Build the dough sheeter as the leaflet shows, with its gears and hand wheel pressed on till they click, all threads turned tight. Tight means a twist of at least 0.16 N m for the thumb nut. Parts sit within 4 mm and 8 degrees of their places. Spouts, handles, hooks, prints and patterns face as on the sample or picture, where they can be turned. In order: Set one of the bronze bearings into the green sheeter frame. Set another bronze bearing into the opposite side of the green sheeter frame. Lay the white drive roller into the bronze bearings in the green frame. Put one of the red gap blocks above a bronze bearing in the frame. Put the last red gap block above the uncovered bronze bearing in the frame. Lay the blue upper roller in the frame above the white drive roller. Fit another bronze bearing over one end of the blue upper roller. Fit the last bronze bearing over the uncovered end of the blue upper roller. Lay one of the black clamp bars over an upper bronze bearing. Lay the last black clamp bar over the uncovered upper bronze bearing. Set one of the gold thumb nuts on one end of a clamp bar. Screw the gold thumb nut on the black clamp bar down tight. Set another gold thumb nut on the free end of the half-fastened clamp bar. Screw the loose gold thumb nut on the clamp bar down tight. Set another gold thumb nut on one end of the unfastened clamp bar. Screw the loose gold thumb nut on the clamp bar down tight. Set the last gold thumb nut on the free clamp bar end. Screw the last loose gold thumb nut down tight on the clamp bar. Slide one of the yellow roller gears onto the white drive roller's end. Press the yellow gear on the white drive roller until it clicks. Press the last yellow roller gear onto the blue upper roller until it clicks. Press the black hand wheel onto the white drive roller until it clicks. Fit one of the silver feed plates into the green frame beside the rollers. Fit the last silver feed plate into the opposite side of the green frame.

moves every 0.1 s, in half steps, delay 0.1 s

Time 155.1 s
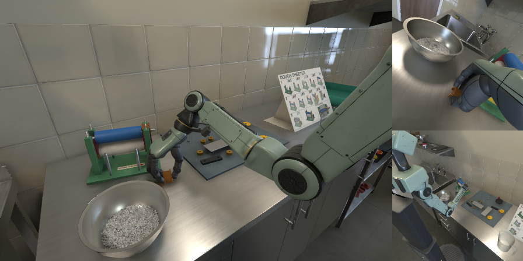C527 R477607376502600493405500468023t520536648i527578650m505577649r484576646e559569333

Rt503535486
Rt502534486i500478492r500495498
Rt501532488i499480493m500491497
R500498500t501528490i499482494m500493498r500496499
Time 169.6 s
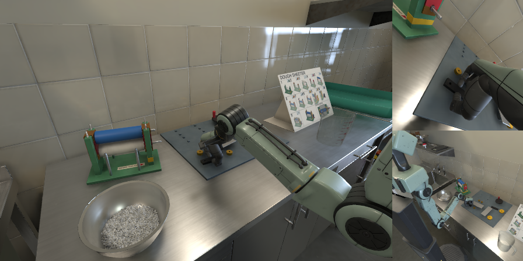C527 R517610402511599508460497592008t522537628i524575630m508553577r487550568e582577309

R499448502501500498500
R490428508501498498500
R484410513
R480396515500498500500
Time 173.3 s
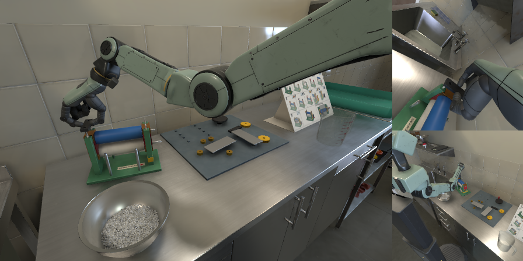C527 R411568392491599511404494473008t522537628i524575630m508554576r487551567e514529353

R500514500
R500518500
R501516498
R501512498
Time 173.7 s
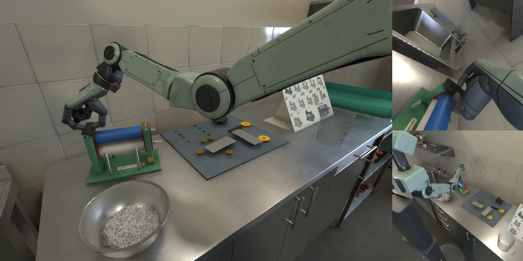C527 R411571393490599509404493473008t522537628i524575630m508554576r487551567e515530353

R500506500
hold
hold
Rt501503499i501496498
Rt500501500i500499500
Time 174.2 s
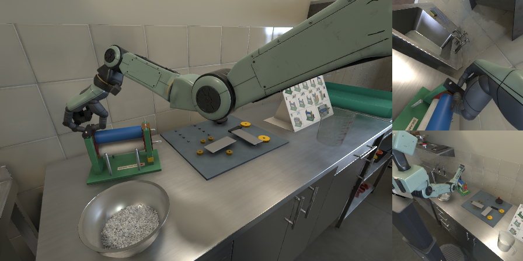C527 R411572392490599509404493473008t522537628i524575630m508554576r487551567e515531353

Rt500499500i500501500
hold
Rt500499500i500501500
Rt500499500i500501500
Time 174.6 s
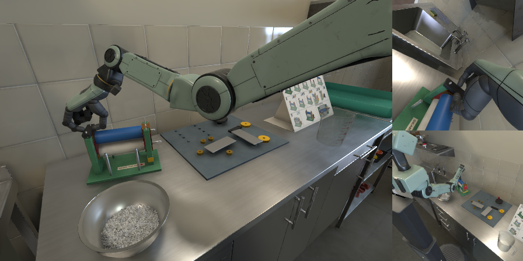C527 R411572392490599509404493473010t522536628i524576630m508554576r487551567e515531353

Rt500497500i500503500
Rt500497500i499504500m500499505r500499504
Rt500497500m500498508r500497507
Rm500499510r500498509
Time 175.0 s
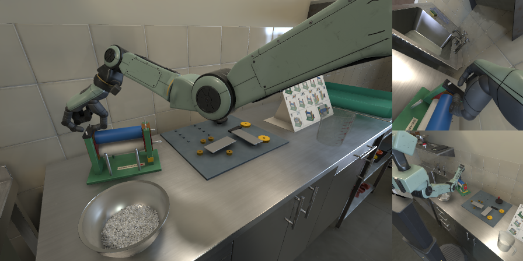C527 R411572392490599509404493473014t522533628i523580630m508553578r487551569e515531353

Ri500501500m499500507r500498507
Rm499500506r500500505
Rr500500503
Rm500500502r500500502
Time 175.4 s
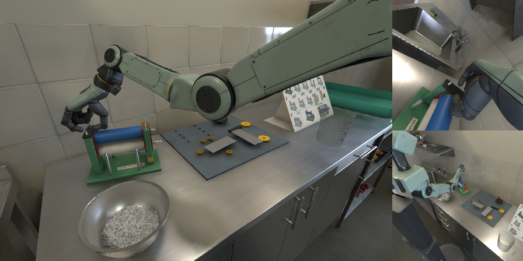C527 R411572392490599509404493473016t522532628i523581630m508552588r487548578e515531353

hold
Rr500500501
R500490500
R500478500
R500460500m500500501
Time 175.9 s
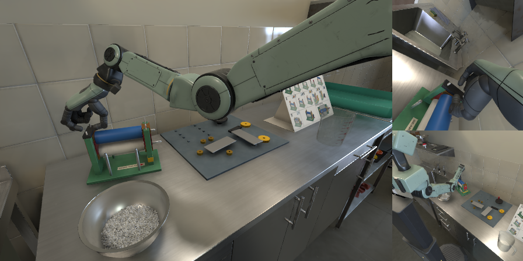C527 R411571393490599509404493473016t522532628i523581630m508552589r487548580e515531353

R503446502500502500500t500498500i500502500
R513442519500506500500t500494500i499505500
R530454541498508499500i499505500
R548482568498514499500
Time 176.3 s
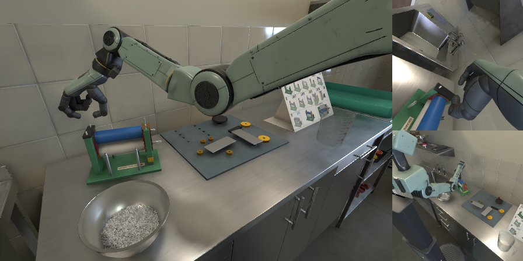C527 R413560395490599510403493476021t522528628i523584630m508552590r487548580e514529354

R564510586497520498500
R574526593497522498500
R578526591498520499500
R581526586498520499500
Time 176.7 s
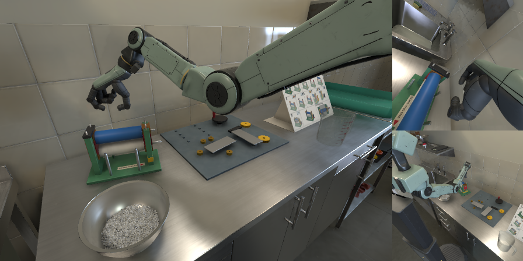C527 R427562414492599509401493490024t522526628i522586630m508552590r487548580e521531361

R585524581498522499500
R587524578498522499500
R588526577498522499500
R592528574498522499500
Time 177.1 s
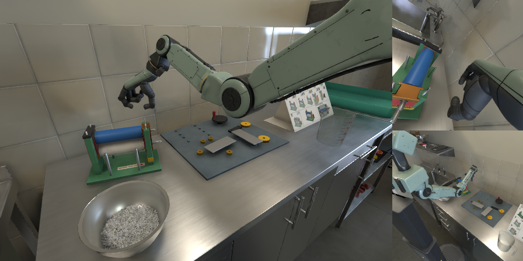C527 R446567432494599508400493507024t522526628i522586630m508552590r487548580e532536367

R595528570498522499500
R596530565498522499500
R598532562498522499500
R600534556498522499500
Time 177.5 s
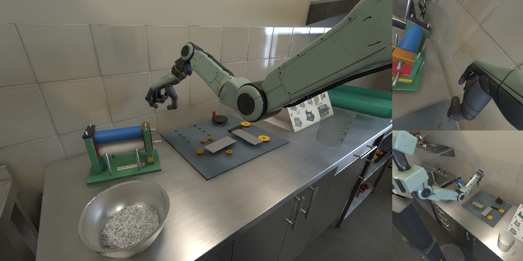C527 R467574447495600507403494524024t522526628i522586630m508552590r487548580e543541370

R602532552498522499500
R605534549498522499500
R605536545497522500500
R606538540497522500500
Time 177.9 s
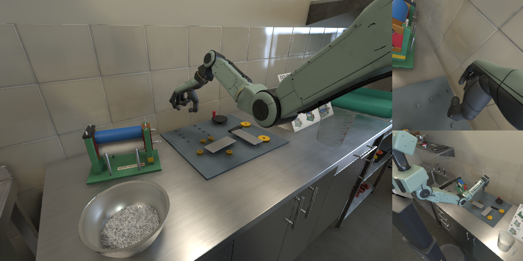C527 R491581459496600506408494540024t522526628i522586630m508552590r487548580e555546371

R607538536498522499500
R609540530498522499500
R611542527498522499500
R612540522498522499500
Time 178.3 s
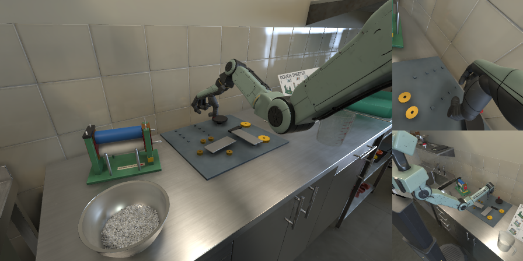C527 R515590466497600505417495555024t522526628i522586630m508552590r487548580e566551370

R611540517498522499500
R610540511498522499500
R603538506498520499500
R587530502498518499500
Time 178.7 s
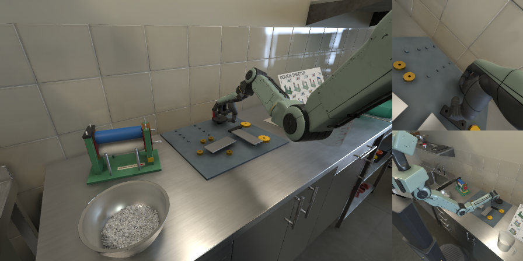C527 R539599470497600503427496568024t522526628i522586630m508552590r487548580e576555367

R568524501498514499500
R544518499498508499500
R526512498500506500500
R511504498
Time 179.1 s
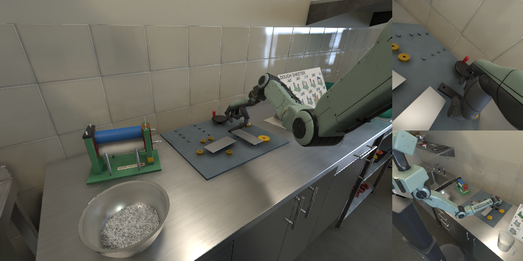C527 R552604470497600502433496575024t522526628i522586630m508552590r487548580e582558364

hold
hold
hold
R500508500
R500516500
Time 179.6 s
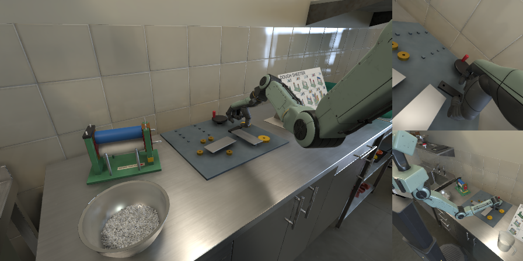C527 R553604469497600503434496575024t522526628i522586630m508552590r487548580e583558363

R501524498
R501530498
R500526500
R500518500
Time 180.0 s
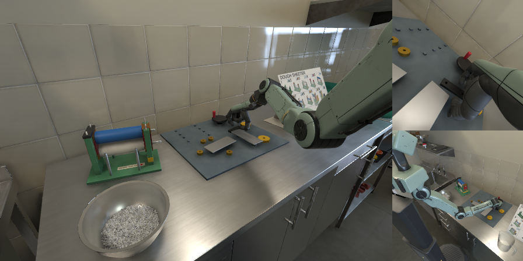C527 R554609469498600503434496575024t522526628i522586630m508552590r487548580e583559363

R500508500
hold
hold
Rt500503501i500496500
Rt500507500i501493500
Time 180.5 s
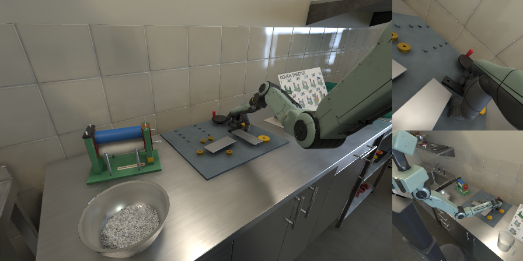C527 R554611470498600503434496575024t522526628i522586630m508552590r487548580e583559362

Rt500510500i501490500
Rt500510500i501489500
Rt500507500i501495500
Rt500505500i501495500
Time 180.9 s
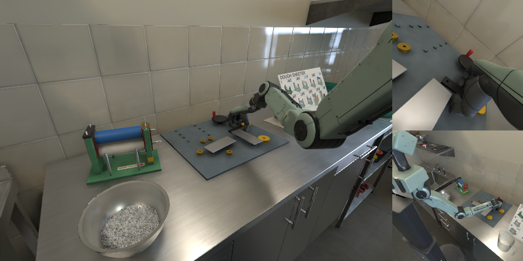C527 R554611470498600503434496575010t522535629i523577631m508552590r487548580e583559362

Rt500494499i500498499m500500499
Rt500496498i500496497m500500497r500500497
Rt501499498i501494497m500499496r500500496
Ri501496498m500500496
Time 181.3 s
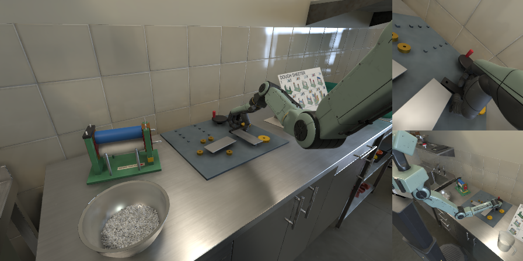C527 R554611469498600503434496575011t522533628i524574630m508552589r487548579e583559362

Rt501504499i501495499m500500496r500500497
Rt500504499i501495499m500500496r500500497
Rt500504499i501494499m500500496r500500497
Ri501493498m500500496r500501497
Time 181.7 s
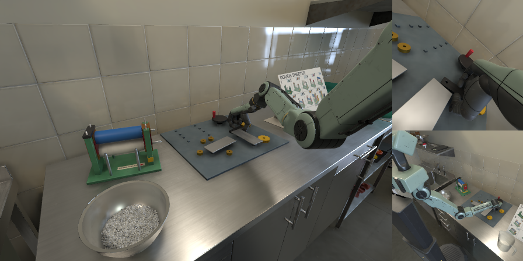C527 R554611469498600503434496575008t523535628i524573630m508552583r487549574e583559362

Rm500500496r500501497
R500498500m500500496r500501497
R500490500
R498474499t499503498m500501498r500501497
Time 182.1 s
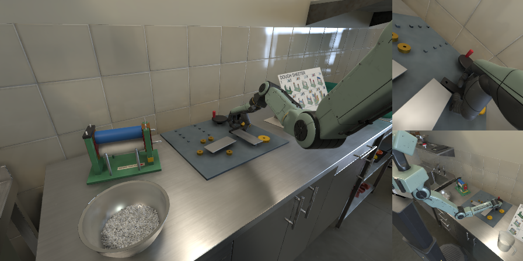C527 R554611469498600503434496575008t523536629i524573631m508552578r487550571e583559362

R496458499
R476452496498494499500
R444456490498486499500m500501499r500501499
R415460485500478500500
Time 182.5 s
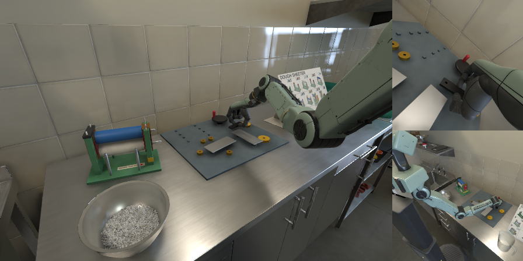C527 R551603469498600503433496574008t522536629i524573631m508553576r487550568e582558363

R398462478499472502500
R394462470499472502500
R395460465499472502500
R397460462499470502500
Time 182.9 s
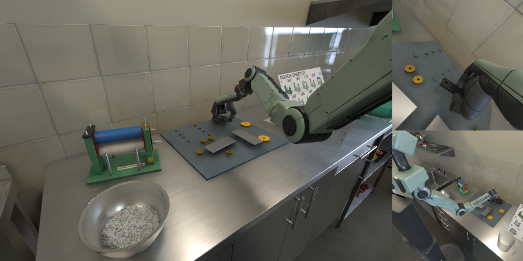C527 R531595464497600502420497560008t522536629i524573631m508554576r487551567e575556366

R398462458497470500500
R400462454497472500500
R404462449499470502500
R405460443499470502500
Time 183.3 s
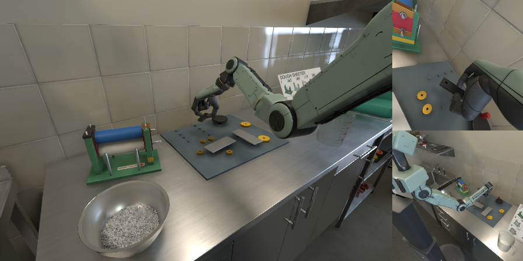C527 R508586455497600500409497541008t522536629i524573631m508554576r487551567e565552368

R408460440499470502500
R412460438499470502500
R414460435499470502500
R415460430500470500500
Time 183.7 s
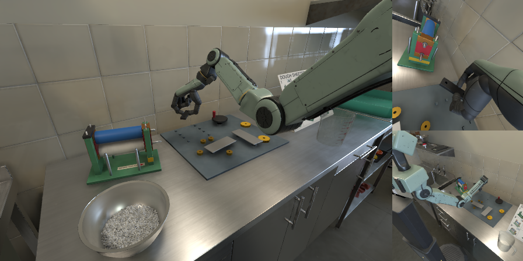C527 R487578442497600500402497519008t522536629i524573631m508554576r487551567e555549368

R418460425500470500500
R422458423499468502500
R427460419499468502500
R433462421500470500500
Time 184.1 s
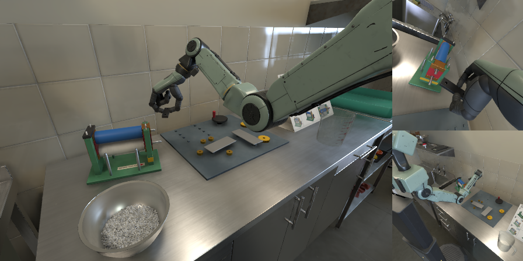C527 R469569425497600499400497495008t522536629i524573631m508554576r487551567e545545366

R443468428500474500500
R457484443499480502500
R472510460499486502500
R484526477500492500500
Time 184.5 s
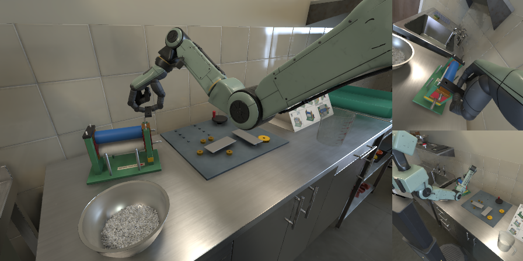C527 R456562410497600499403497475008t522536629i524573631m508554576r487551567e537543363

R496526492500496500500
R500516500
hold
hold
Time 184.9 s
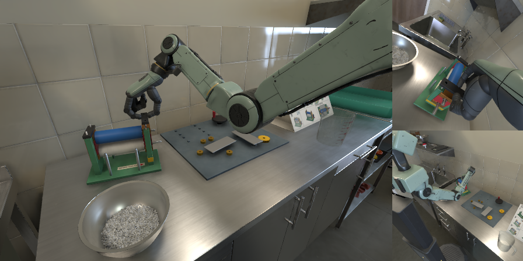C527 R454567407497600499404497471008t522536629i524573631m508554576r487551567e536544361

R500500500
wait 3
R499502502497500500500
R498504503494500501500
R498510503494498501500
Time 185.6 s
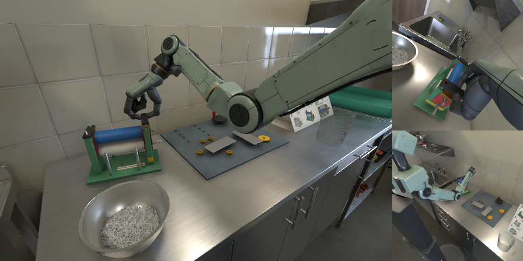C527 R454568407497600498404497471008t522536629i524573631m508554576r487551567e536544361

R499518502
R500520500
R500516500
R500508500i501492496
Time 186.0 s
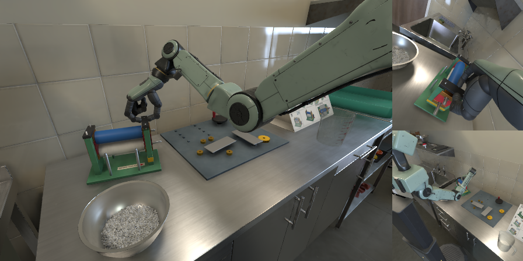C527 R454571407497600496405495471008t522536629i524573631m508554576r487551567e536544362

hold
hold
hold
Rt500501499i501496498
Rt500500499i500499500
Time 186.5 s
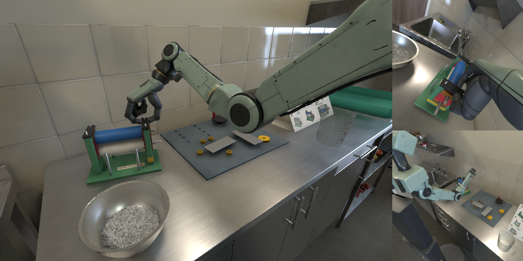C527 R454572407496600496405495471008t522536629i524573631m508554576r487551567e537544362

Rt500499500i500501500
Rt500499500
Rt500499500i500501499
Rt500498500
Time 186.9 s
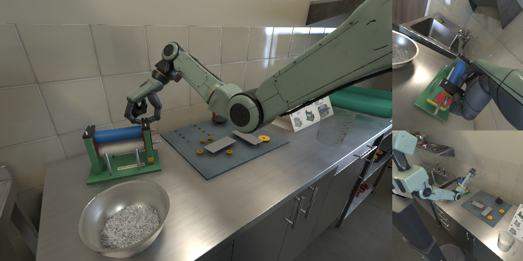C527 R454572407496600496405495471011t522534629i524574632m508554576r487551567e537544362

Rt500494501i499505499m500500501r500500501
Rt500495500i499507500m500499506r500498506
Rt500498500m500498509
Rt500502499m500498509r500499506
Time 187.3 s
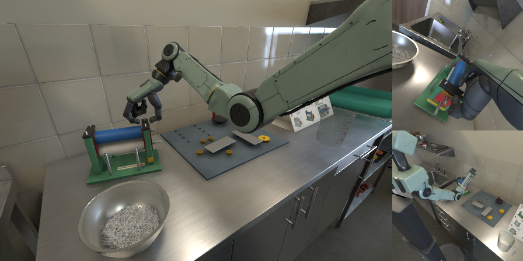C527 R454572407496600496405495471018t522529629i523580631m508553579r487550571e537544362

Rm500500507r500499507
Rm500501505
Rt500501500r500499504
Rr500500502
